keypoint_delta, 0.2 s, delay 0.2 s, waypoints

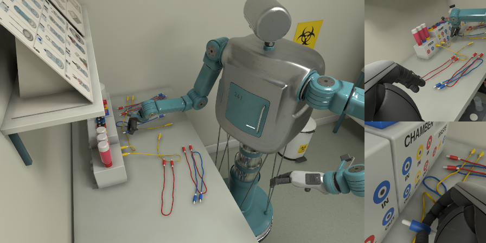R -284 928 1025, -40 85 -34, -35 20 92, 2, tips 18 34 106, 19 56 108, 6 45 63. L 361 727 539, -9 92 37, 98 15 -14, 96, tips 15 12 123, 21 -106 124, 4 -106 125. Base. Camera 978, 0 64 77, 100 0 0

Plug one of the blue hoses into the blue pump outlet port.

R488515488488502515495500508t501515492i502487493m500500499 L500500500499500502499501499 B500500500
